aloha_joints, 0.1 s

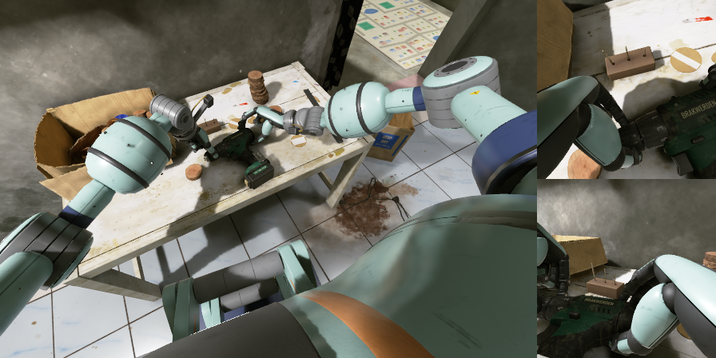R joints 69 39 -115 72 -123 -23 -121, 619 -129 37, 9 69 -72, 89 27 37, 42, tips 15 14 124, 24 72 126, 6 71 126, -10 43 55. L joints 47 10 -55 74 34 -80 74, 584 -7 32, -28 -37 -88, -86 -30 40, 19, tips 15 -23 125, 15 -68 125, 7 -45 63, -10 -42 56. Torso joints 186. Camera 111 -23 597, 49 -17 -85, -33 -95 0
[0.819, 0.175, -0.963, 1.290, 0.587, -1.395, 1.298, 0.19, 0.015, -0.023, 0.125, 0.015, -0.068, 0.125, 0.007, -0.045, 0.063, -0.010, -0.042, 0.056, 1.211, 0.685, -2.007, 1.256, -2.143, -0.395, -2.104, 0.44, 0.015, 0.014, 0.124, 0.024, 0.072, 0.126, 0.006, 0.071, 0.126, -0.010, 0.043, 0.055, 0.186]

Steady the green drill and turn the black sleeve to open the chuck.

[0.818, 0.176, -0.961, 1.290, 0.590, -1.395, 1.296, 0.04, 0.017, -0.049, 0.117, 0.018, -0.046, 0.118, 0.007, -0.045, 0.063, -0.010, -0.042, 0.057, 1.210, 0.684, -2.005, 1.255, -2.143, -0.397, -2.107, 0.28, 0.015, 0.042, 0.118, 0.023, 0.059, 0.123, 0.005, 0.057, 0.121, -0.010, 0.042, 0.056, 0.186]
